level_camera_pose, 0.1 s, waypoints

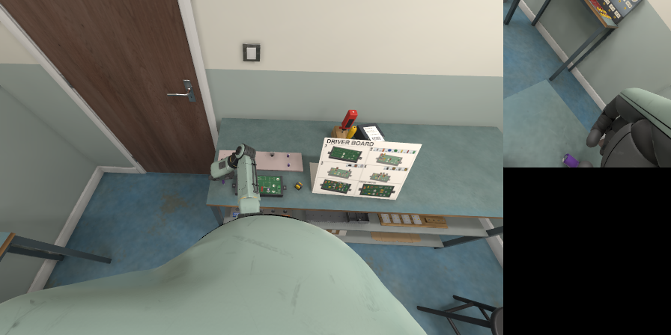R -153 902 507, -4 98 18, -99 -1 -13, 10, tips 22 35 129, 23 77 131, 8 52 90, -13 49 79. Base. Camera 936, 0 84 54, 100 0 0
R462725377496598518401499487010t500500500i500500500m500500500r500500500 B500500500

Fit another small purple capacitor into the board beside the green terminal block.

R462726376499599514400498504011i500501499
